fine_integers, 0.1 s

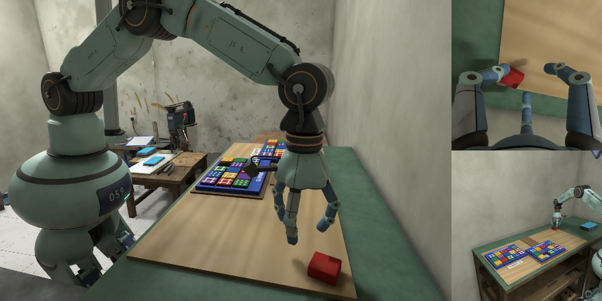R 605 -160 89, -1 1 -100, 25 97 0, 66, tips 0 -40 146, 35 21 147, -36 21 147. Base. Camera 599 -594 366, -27 92 -29, 96 27 -5
60517,-16041,8867,-3920,-31032,-101,6553,0,-4002,14629,3549,2053,14685,-3582,2052,14718,0,0,0

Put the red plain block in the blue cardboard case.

64100,-18428,7857,-4557,-31071,-28,6549,0,-3949,14628,3593,2031,14662,-3535,2115,14695,3,-1,0
